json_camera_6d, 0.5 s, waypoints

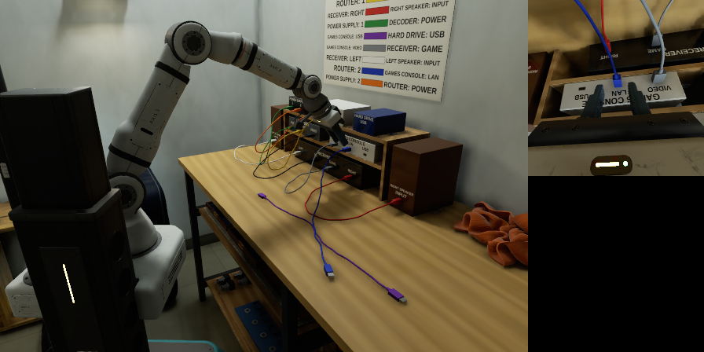R 250 -118 1189, 55 66 51, -40 -33 86, 37. Base. Camera 491, -3 -93 -36
{"arm": {"position": [0.250, -0.118, 1.189], "rotation": [-0.734, 0.675, -0.082, -0.396, -0.326, 0.859], "gripper": 0.037}, "base": [0.000, 0.000, 0.000]}

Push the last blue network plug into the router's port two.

{"arm": {"position": [0.201, -0.106, 1.111], "rotation": [-0.799, 0.566, 0.204, -0.019, -0.362, 0.932], "gripper": 0.037}, "base": [0.000, 0.000, 0.000]}
